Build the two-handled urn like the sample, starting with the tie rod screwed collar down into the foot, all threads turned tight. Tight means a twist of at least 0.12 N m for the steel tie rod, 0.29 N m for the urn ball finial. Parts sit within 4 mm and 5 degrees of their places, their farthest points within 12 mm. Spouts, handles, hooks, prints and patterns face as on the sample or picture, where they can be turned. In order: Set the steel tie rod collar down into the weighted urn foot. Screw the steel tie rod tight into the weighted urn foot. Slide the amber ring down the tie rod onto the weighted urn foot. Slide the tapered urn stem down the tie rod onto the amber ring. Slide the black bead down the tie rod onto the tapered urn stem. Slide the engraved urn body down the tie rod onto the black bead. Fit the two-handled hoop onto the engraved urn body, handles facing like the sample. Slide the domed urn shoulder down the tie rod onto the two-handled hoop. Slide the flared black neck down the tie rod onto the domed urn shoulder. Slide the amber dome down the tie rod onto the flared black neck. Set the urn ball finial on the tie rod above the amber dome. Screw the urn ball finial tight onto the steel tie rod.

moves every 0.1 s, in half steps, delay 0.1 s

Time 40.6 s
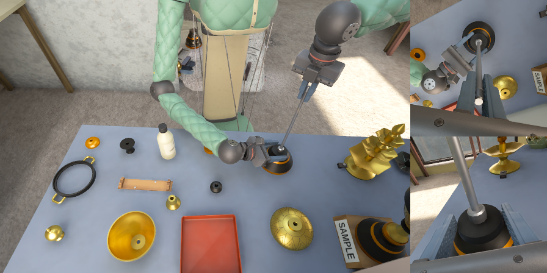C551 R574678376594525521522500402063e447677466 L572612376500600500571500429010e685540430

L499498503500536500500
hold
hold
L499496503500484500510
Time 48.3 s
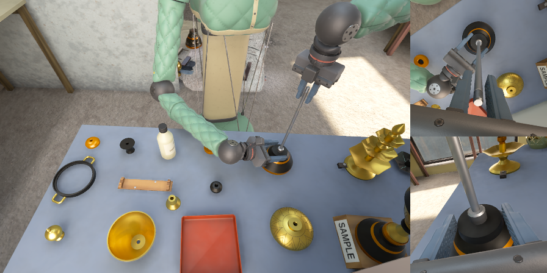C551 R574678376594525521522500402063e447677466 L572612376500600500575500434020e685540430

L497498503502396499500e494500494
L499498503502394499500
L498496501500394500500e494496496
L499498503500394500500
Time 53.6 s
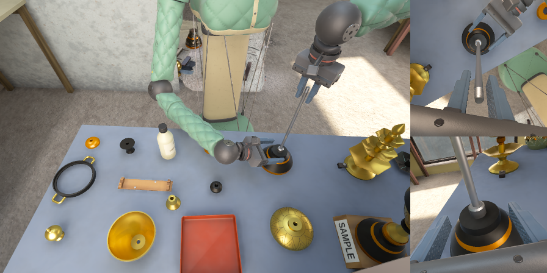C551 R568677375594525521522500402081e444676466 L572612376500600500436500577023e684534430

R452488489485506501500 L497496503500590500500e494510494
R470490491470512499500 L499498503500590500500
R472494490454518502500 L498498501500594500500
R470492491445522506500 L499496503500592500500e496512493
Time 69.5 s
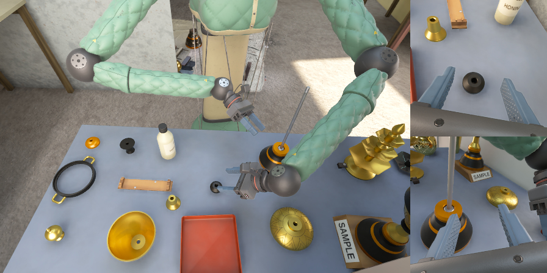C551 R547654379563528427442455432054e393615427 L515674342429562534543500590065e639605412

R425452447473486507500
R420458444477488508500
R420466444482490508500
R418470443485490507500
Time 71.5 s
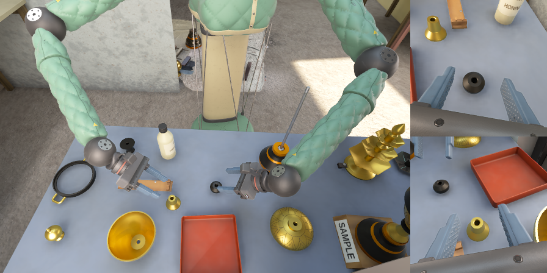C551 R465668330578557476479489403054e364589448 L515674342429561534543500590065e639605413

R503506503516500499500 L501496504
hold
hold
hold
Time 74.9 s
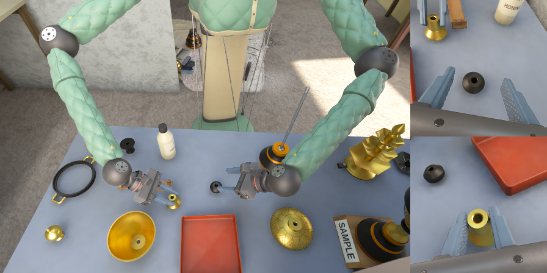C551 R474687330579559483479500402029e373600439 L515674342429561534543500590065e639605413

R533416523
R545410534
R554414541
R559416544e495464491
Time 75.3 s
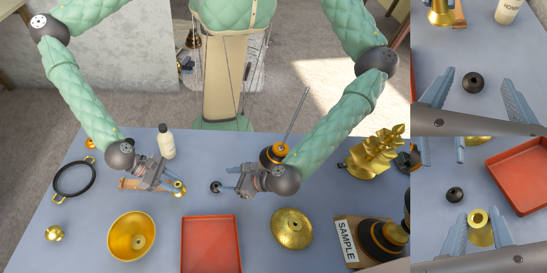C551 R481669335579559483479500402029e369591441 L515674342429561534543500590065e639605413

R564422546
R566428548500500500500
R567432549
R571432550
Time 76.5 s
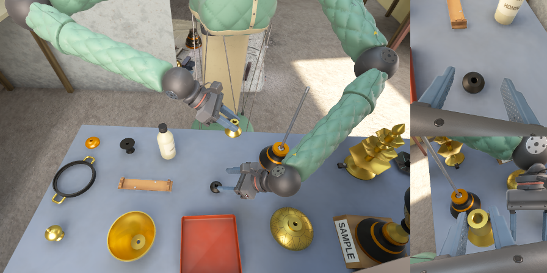C551 R525629365579559483479500402029e371569430 L515674342429561534543500590065e639605413

R578444552
R580444549
R582446549e550494448
R584446550e558496445
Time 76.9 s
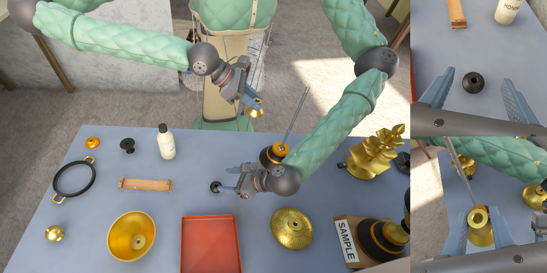C551 R544616377579559483479500402029e379567421 L515674342429561534543500590065e639605413

R582446549e560498446
R581446547e564496445
R585444546e572498443 Le481502494
R585444539e580496444
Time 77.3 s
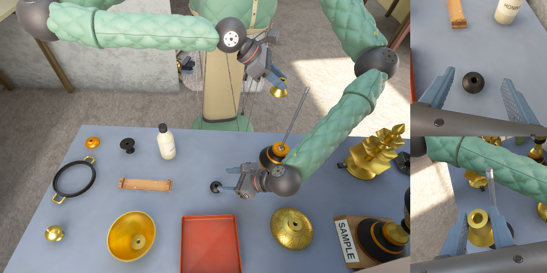C551 R561605387579559483479500402029e392565410 L515674342429561534543500590065e639605413

R583444534e579488446
R573450522e573484455
R557454506e556484467
R530470488e530488484
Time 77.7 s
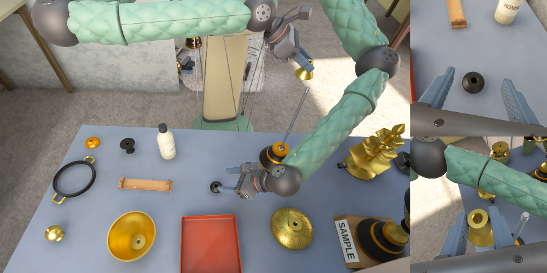C551 R577595392579560483479500402029e409563398 L515674342429561534543500590065e639604412

R509482476e509490495
R499492484
R499496496
hold
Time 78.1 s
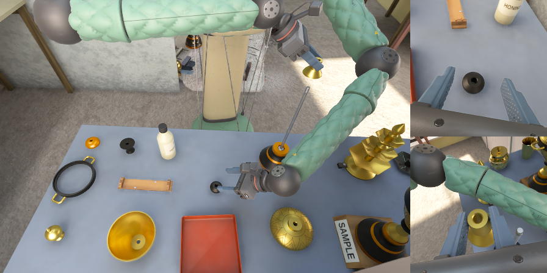C551 R580591388579559483479500402029e412560396 L515674342429561534543500590065e639604412

R504498505500502500500
hold
hold
hold
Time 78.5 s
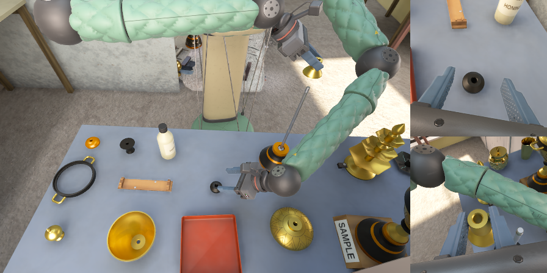C551 R580591388579559483478500402029e412560396 L515674342429561534543500590065e639604412

hold
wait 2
R504498505
hold
hold
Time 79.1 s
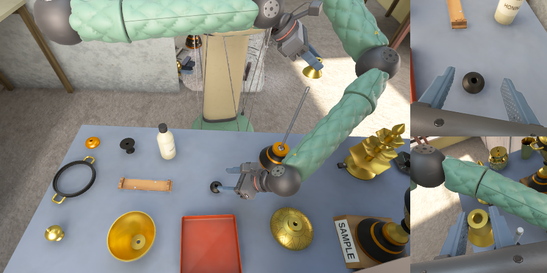C551 R580591388579559483478500402029e412560396 L515674342429561534543500590065e639604412

hold
R491498480
R481498456
R477498444e480490511
R479498450
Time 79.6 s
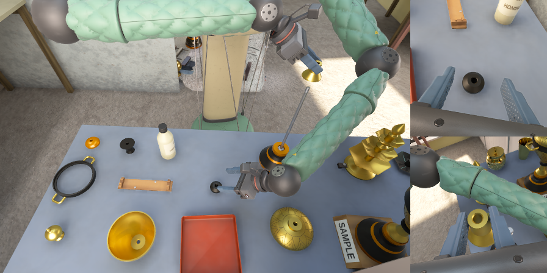C551 R578591383579559483478500402029e410560397 L515674342429561534543500590065e639604412

R487504468
R497514491
R504514499
R503512501
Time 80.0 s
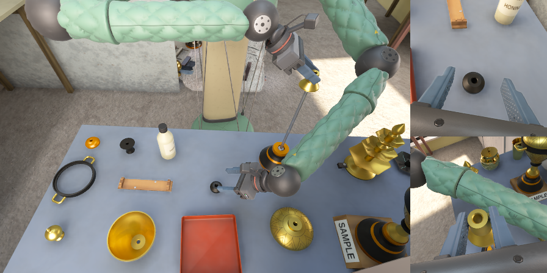C551 R575593375579559483478500402029e407559399 L515674342429561534543500590065e639604412

R501506504
hold
hold
hold
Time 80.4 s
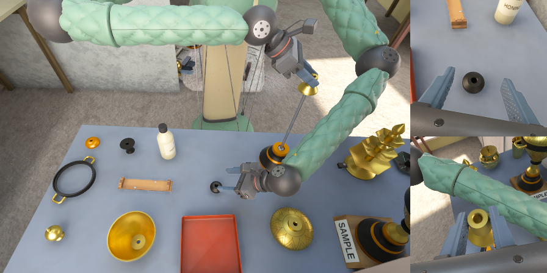C551 R575595375579559482478500402029e407561399 L515674342429561534543500590065e639604412

hold
hold
R506496504
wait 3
R503520503
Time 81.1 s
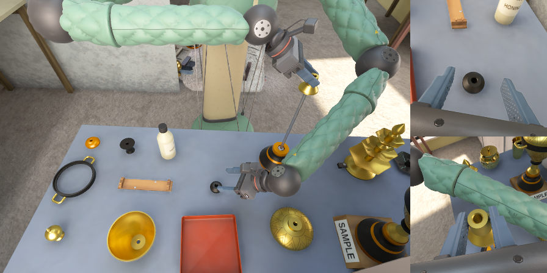C551 R575595375579559482478500402029e407560399 L515674342429561534543500590065e639604412

R503548503e506526498
R501574504
R501590504
R503604503e509562503
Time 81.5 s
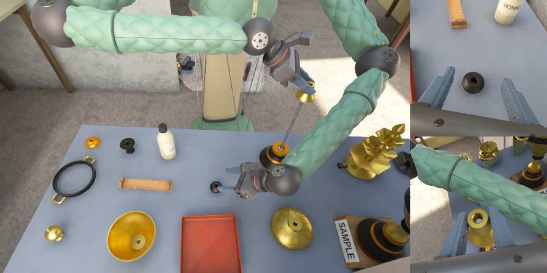C551 R575604375579559483478500402029e407565399 L515674342429561534543500590065e639604412

R503604503
R501602504
R501606504501500502500e515560506
R503606503e516556505
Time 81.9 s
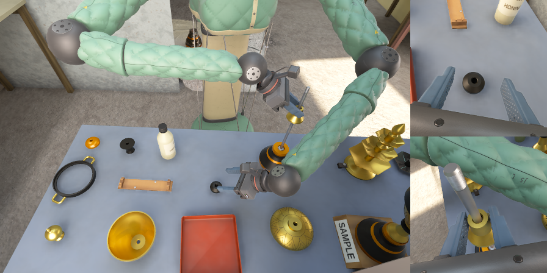C551 R575627375579559483478500402029e408580401 L515674342429561534543500590065e639604412

R501606502e517556507 L501500502
R503602503e517556507 L494518506
R503596503e519552506 L485540511
R501580504e516540505 L477556514
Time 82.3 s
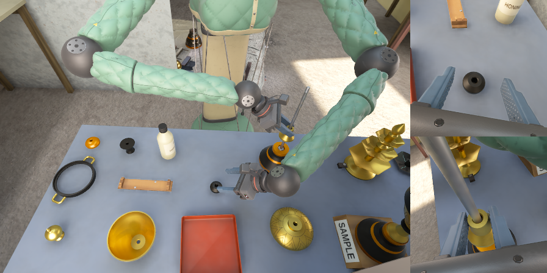C551 R575651375578560483478501402029e410593404 L514676342429561534543500590065e638605412

R501558504 L477560514
R501540504 L479554513
R501522504 L487542511499500498500
R501508504 L490526508
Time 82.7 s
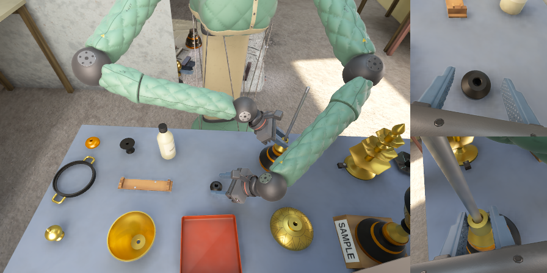C551 R575665375578560483478501402029e412602406 L509689345429561534543500590065e632612414

L494518506
hold
L501500504
hold
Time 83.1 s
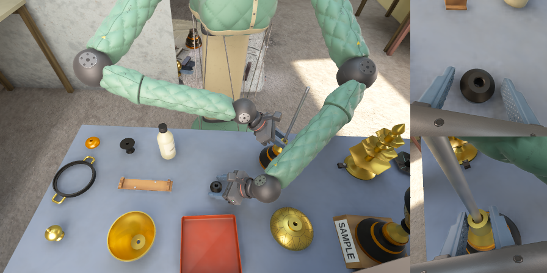C551 R575666375579559483478500402029e412603407 L508693346429562534543500590065e629615414

hold
R501500504501500502521 L503496501500500500460
R501498504501500502524 L503496501500500500460
L501496502498500501460
L501496502498500501460
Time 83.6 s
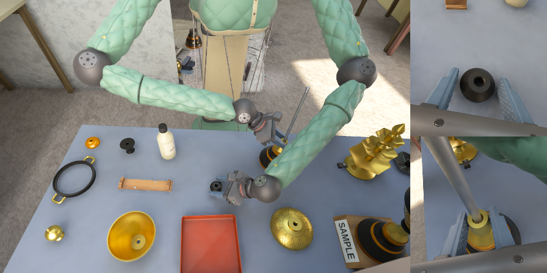C551 R575667375578559483478500402039e412603406 L508694346429562534543500590047e629615414

L501496502500500500490
L501496504500500500490
R503498503 L501496504500500500490
hold
hold
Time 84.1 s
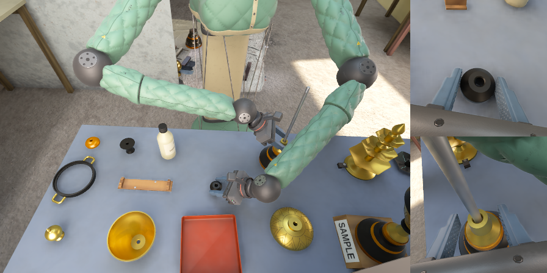C551 R575667375578560483478500402053e412602406 L508694346429562534543500590047e629615414

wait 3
R478488509
R450476514
R423466517499504504500e439454520
R407462518501510510471e431448527
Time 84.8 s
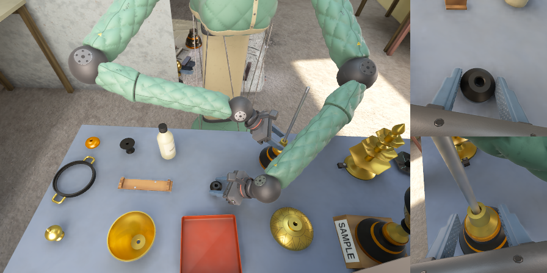C551 R570664376578560483478501402053e407600409 L508694346429562534543500590047e629615414

R400466504504516518500
R399470487506520523500
R403474473506522523500e454450521
R402476459506522523500e459444518
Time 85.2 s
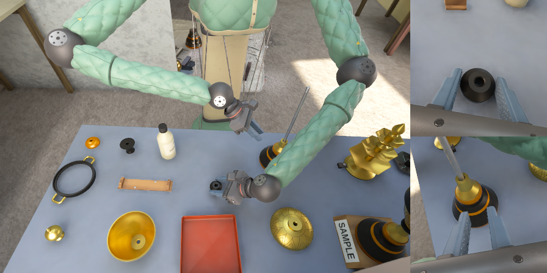C551 R548657377568569476467499406024e391590416 L507694346429562534543500590047e629615414

R405480449508522523500e468448513
R405482441507522521500e473456513
R410486439506520519500e484462508
R415488433506518519500 L501492502
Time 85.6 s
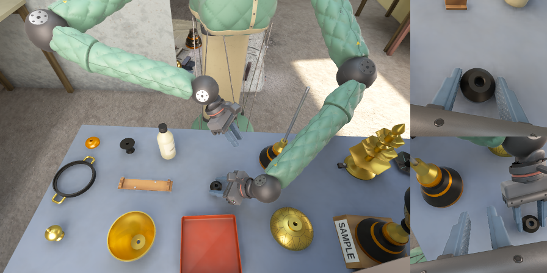C551 R526653365551580469452497412024e382579421 L508694346429562534543500590047e629615414

R419490432508518518500 L503478501
R417492428508518518500 L503458503
R419494426508518518500e505478490 L506432504
R420496425508516518500e511476484 L507412508500498500500
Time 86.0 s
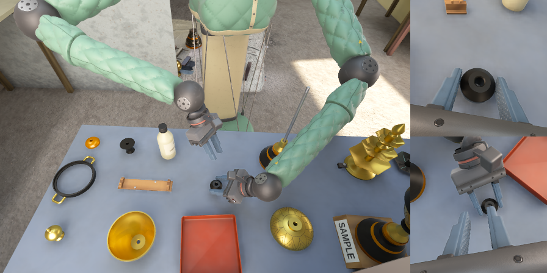C551 R507652350536588468441495419024e378573423 L508690346429562534543500590047e631613414

R424498424508516518500 L509402510500496500500
R424500424508518518500 L511398513501494502500e533454491
R426502423508516518500 L514398516501492502500
R424506422509516520500 L516396516500490500500
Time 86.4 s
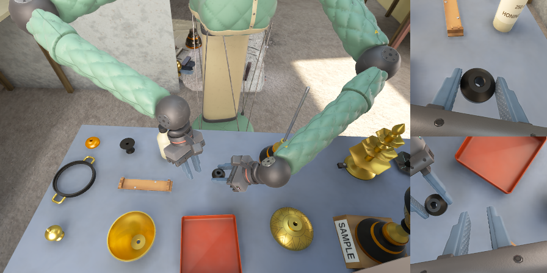C551 R491652335522593471433493426024e379568421 L509673347429562532541500591047e641602412

R429512425510516524500 L519400519500488500500
R426518423511518526500e555498450 L522398522500488500500
R434524435513516527500 L525404525501488502500
R441530450513514527500 L528402527501488502500
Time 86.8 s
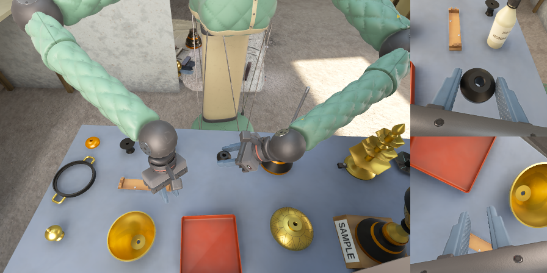C551 R475655317504597477426487434024e386566415 L512651350426562525533500595047e654590413

R461530471510510524500 L531404530500486500500e546448512
R477522489506508519500 L533404531500486500500e547442514
R492510501 L539408534500486500500e549448520
L541412535500486500500e548456524
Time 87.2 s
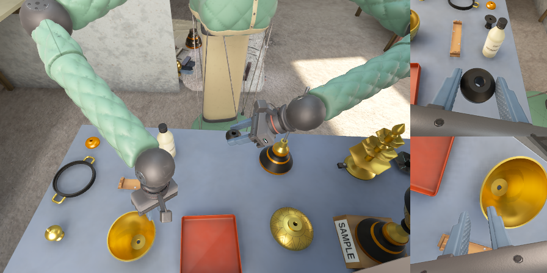C551 R463662307483598487423479440024e395567408 L519628357423562517521500598047e667576417

R501498504501500502500 L545416535501486502500e549454528
L554420535501484502500e551456534
L562428534500484500500
L569434536500484500500
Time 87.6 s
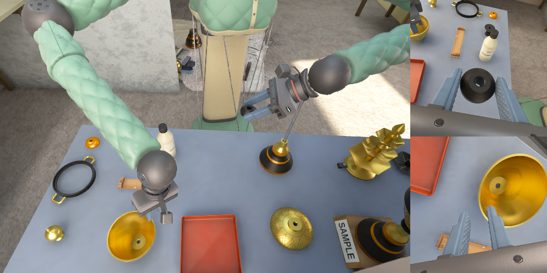C551 R463663307481597488423478440024e395567407 L529610364422562507510500600047e681563425

L577444536500484500500
L584452531500482500500
L587466526500482500500e559482565
L585478522502484499500e556488566
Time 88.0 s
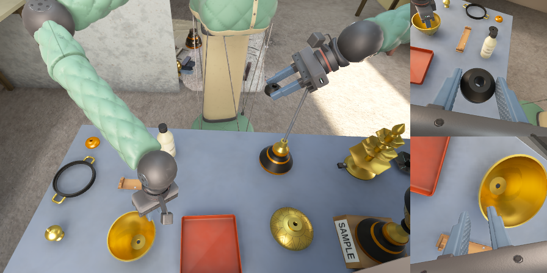C551 R463663307481597488423478440024e395567407 L546598371422562497496501600047e696554440

L566488516500490500500e537502547
R501498502 L547494510500492500500e526508534
L522496503e508506510
L507498502
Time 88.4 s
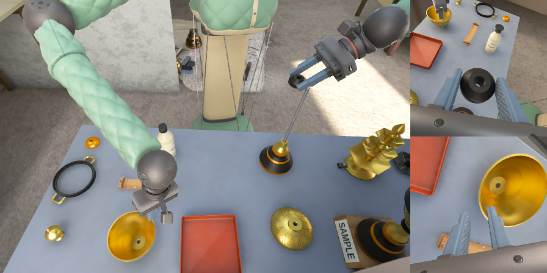C551 R463663308481597488423478440024e396567407 L560595374422562490487500599047e707551453

hold
hold
hold
hold
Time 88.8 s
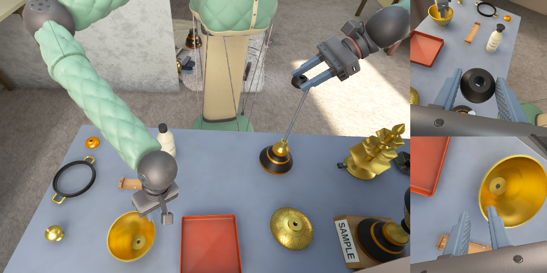C551 R463663307481597488423478440024e395568407 L562595374422562489486500599047e707551454

hold
R499496503 L499498504
hold
R499496503
